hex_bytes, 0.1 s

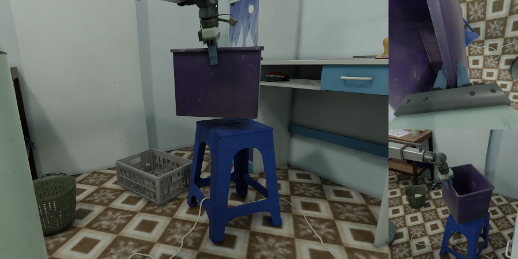R 79 -3 1029, 15 96 25, -24 28 -93, 20. Camera 758, -1 26 97, 100 2 0

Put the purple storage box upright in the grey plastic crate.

6FA7828197FA7FA81DFF5
